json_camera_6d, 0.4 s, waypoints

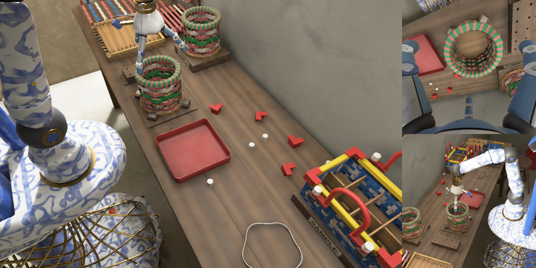R -151 -257 897, 2 63 78, 34 -74 59, 142, tips 0 -96 138, 83 48 138, -83 48 138. Base. Camera 757, -1 -63 -77
{"arm": {"position": [-0.151, -0.257, 0.897], "rotation": [-0.942, -0.248, 0.227, 0.335, -0.736, 0.588], "gripper": 0.142, "thumb": [0.000, -0.096, 0.138], "index": [0.083, 0.048, 0.138], "middle": [-0.083, 0.048, 0.138]}, "base": [0.000, 0.000, 0.000]}

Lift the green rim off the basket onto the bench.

{"arm": {"position": [-0.151, -0.235, 0.941], "rotation": [-0.942, -0.247, 0.227, 0.335, -0.736, 0.589], "gripper": 0.142, "thumb": [0.000, -0.096, 0.138], "index": [0.083, 0.048, 0.138], "middle": [-0.083, 0.048, 0.138]}, "base": [0.000, 0.000, 0.000]}
